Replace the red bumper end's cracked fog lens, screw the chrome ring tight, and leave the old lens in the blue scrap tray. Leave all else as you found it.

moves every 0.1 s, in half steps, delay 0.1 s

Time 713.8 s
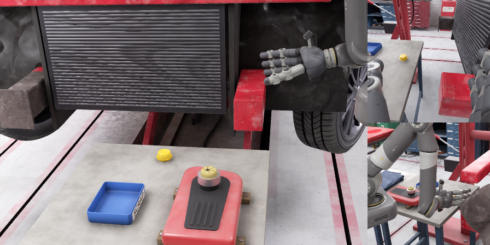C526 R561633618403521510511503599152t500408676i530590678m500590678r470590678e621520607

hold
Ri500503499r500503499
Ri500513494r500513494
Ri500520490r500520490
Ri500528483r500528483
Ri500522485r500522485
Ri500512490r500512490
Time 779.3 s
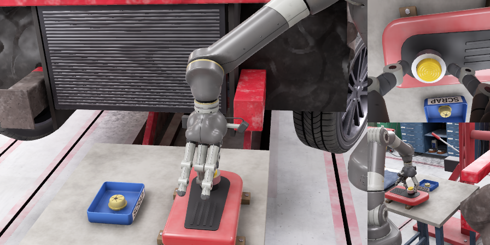C526 R507665520500600500475500403066t500454675i530625657m500544678r470623659e594549531

R500500500500402498500
R500500502500402498500
R500500500500402500500
R500500500500412500500
R500498500500426500500
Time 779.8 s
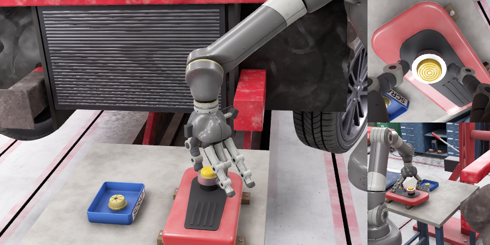C526 R507665520500600500565500424066t500454675i530625657m500544678r470623659e593549536

R500500500500446500500
R500500500500464500500e500500500
R502500500500482500500
hold
hold
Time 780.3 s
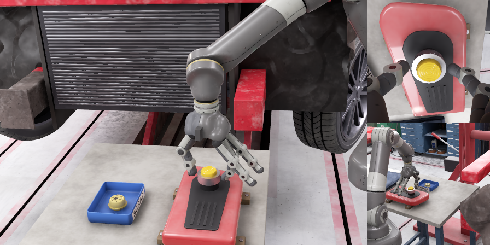C526 R507665520500600500592500461066t500454675i530625657m500544678r470623659e593549538

hold
Rt500505500m500495500r500502498
hold
hold
Rt500505500m500495500
Rt500505500m500495500
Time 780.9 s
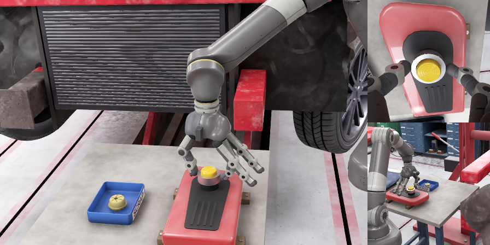C526 R507665520500600501592500461059t500458675i530625657m500540678r470622659e593549538

R500500500
Ri500499501m500494499r500502498
R500500500t500512497i500495504m500480495r500499501
Rt500521495i500493506m500468490r500495504
Rt500523493i500493506m500465488r500492506
R500500500500506500500t500524494i500492506m500464488r500491507
R500500500500520500500i500492506r500492506
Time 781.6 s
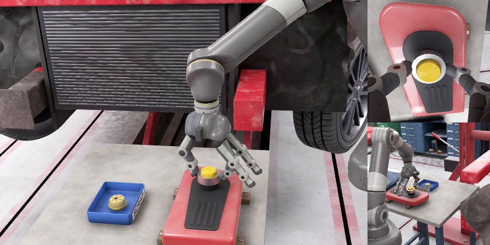C526 R507665520500600501592500461051t500461675i530619662m500536678r470617664e593549538

R500500500500538500500i500492506r500492505
R500500500500558500500i500492505
R500500500500576500500i500492505r500496503
R500500500500590500500i500493504r500494504
R500500500500600500500i500493504r500494503
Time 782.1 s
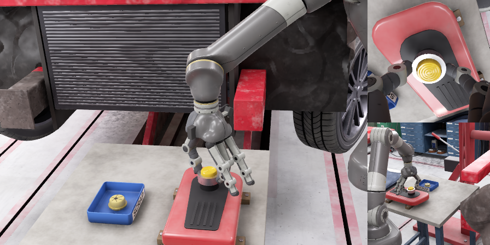C526 R507665520501600500566500425051t500462675i530607670m500536678r470607671e593549536

R500500500500602502500i500494503r500500499
R500500500500602502500i500495503r500500499e505500476
R500500500500602500500i500496502r500497501
R500500500500602500500i500497501r500493503
R500500500500602500500r500493503
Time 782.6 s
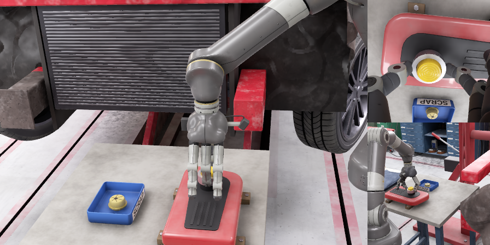C526 R507665520500600500475500403051t500461675i530599675m500536678r470602673e594549531

R500500502500602500500i500498500r500495502
R500500502500602500500i500498501e503502475
R500500502500602500500
R500500500500602500500
R500500502500604500500
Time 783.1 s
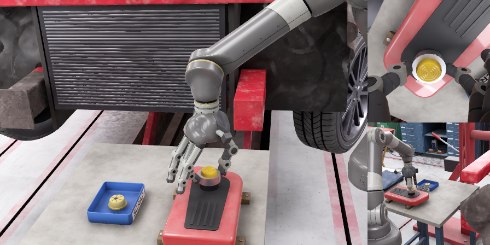C526 R507665520500600500406500467051t500462675i530595676m500537678r470595676e595550525

R500500502500602500500
R500500502500602500500
R500500502500602500500e504506469
R500500502500602500500
R500500502500602500500
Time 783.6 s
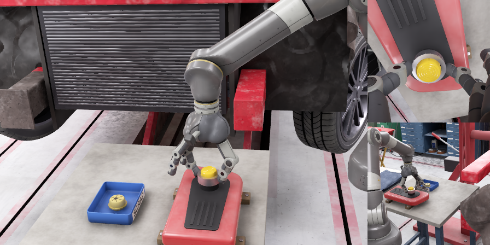C526 R507665520500600500421500561051t500461675i530595676m500536678r470595676e595551518

R500500502500602500500
R502500502500602500500
R502500500500602500500
R502500500500602500500e501516459
R500500500500602500500
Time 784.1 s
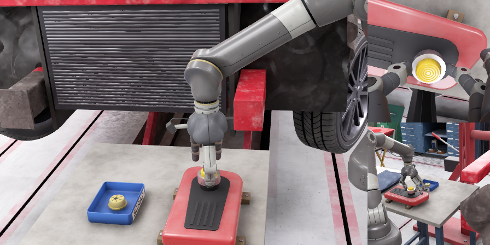C526 R507665520500600500498500600051t500461676i530595676m500536678r470595676e596553510

R500500500502602500500
R500500500500602500500
R502500500500602500500
R500500500500602500500
R500500500500602500500
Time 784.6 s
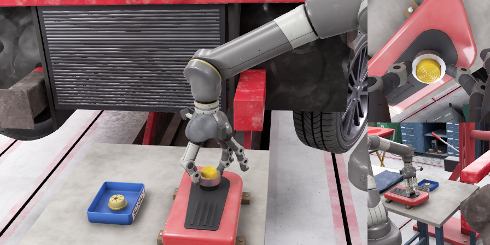C526 R507665520500600500587500548051t500461676i530595676m500536678r470595676e596559498

R500500500500594500500e497538447
R500500500500582500500
R500500500500568500500
R500500500500554500500
R500500500500542500500
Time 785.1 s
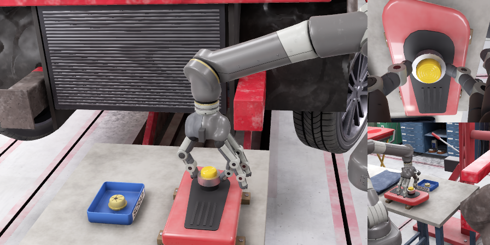C526 R507666520500600500594500467051t500461676i530595676m500536678r470595676e596568486

R500500500500534500500
R500500500500528500500
R500500498500524500500
R500500498500518500500e496520482
hold
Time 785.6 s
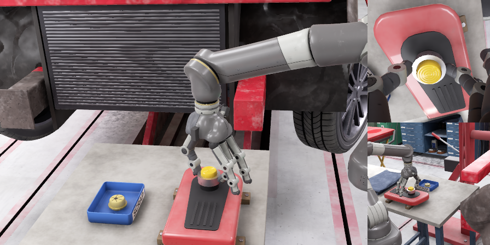C526 R508666521500600500580500440051t500461676i530595676m500536678r470595676e595572482

hold
R500500500500500500500
hold
hold
hold
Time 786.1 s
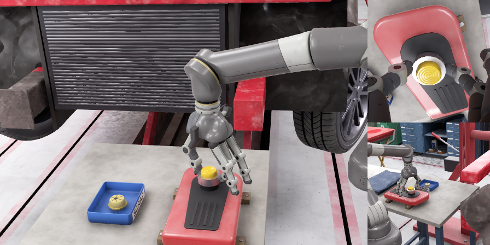C526 R508666521500600501578500438051t500462676i530595676m500536678r470595676e595574480

R500500500
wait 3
Rt500522494m500466489
Rt500511498m500483496
Rt500499500m500500501
Rt500498500m500501500
Rt500497500m500502500
Rt500497500m500503500
Rt500492500i500510495m500508500r500510495
Rt500491500i500517491m500510500r500516491
Ri500519489m500507500r500517491
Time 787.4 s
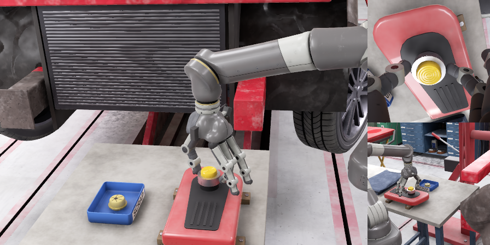C526 R508666521500600501578500438064t500455676i530599674m500543678r470599674e595574480

Ri500516489r500515490
Ri500512491r500512491
R500490498i500510492r500511491e499504496
R497476497498502500500i500507494e500512490
R499450496e507500494
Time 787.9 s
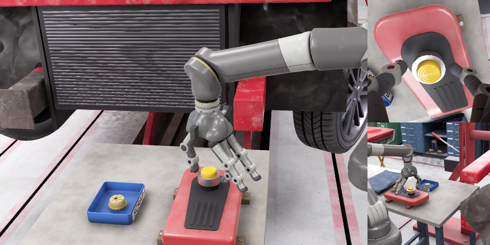C526 R508664521500600500578500437074t500450676i530622659m500548678r470621659e595574480

R504424499r500502498e517482504
R517410503i500503497e523482501
R530410506e529490492
R531428503r500501500e527494490
R525452503e517498492
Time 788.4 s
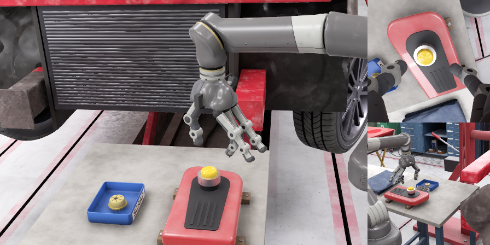C526 R512643521499600500578501437074t500450676i530622659m500548678r470624657e601572478

R515476503e507502492
hold
hold
hold
hold
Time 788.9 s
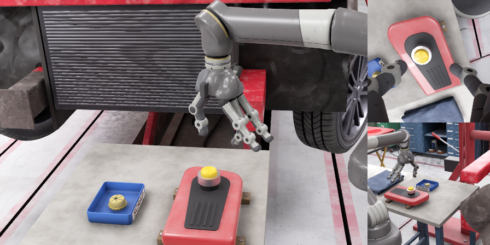C526 R515638521500600500578500437074t500450676i530622659m500548678r470625657e603571477

hold
hold
hold
hold
hold
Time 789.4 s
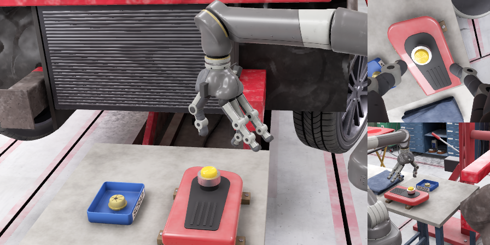C526 R515638521500600500578500437074t500450676i530622659m500548678r470625657e603571477

hold
hold
hold
hold
hold
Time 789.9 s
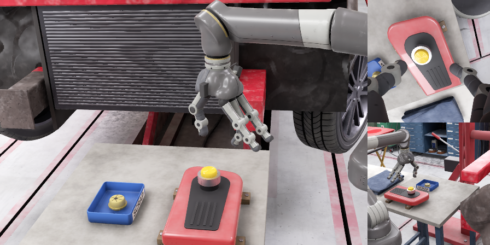C526 R515638521500600500578500437074t500450676i530622659m500548678r470625657e603571477

done
